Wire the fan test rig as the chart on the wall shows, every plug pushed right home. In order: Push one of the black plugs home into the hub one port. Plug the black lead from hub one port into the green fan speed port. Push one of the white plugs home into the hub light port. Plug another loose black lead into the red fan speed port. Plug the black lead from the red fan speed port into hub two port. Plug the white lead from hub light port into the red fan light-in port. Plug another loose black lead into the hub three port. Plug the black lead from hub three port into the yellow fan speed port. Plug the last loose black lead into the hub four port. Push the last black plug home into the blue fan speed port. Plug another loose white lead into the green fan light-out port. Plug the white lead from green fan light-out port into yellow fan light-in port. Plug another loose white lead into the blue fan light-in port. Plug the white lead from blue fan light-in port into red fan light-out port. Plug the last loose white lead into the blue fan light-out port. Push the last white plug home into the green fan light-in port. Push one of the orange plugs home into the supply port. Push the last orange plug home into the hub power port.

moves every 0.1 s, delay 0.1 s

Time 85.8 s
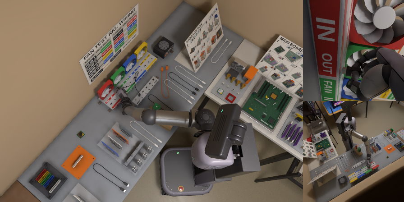C569 R470903429525560576419471550000t512539585i515556593m505538553r492536547e512822355

R501503500
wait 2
R501501500
R501500501
R501499501
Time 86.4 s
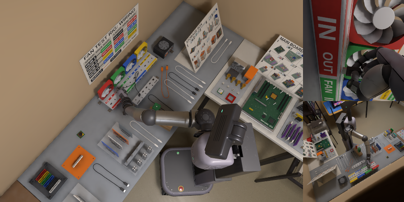C569 R470903429524560576418470549000t512539585i515556593m505538553r492536547e512822355

R501498502
R501499502500498499500
R501499501500496499500
R501500500500495500500
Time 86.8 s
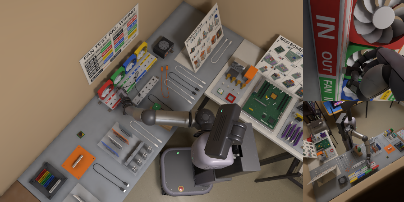C569 R470903430524561576418471549000t513539585i515556593m505538553r492536547e512822355

R501500500500495500500
R501500499500499500500
R501500499500503500500e500504498
R500501498500501500500e500505497
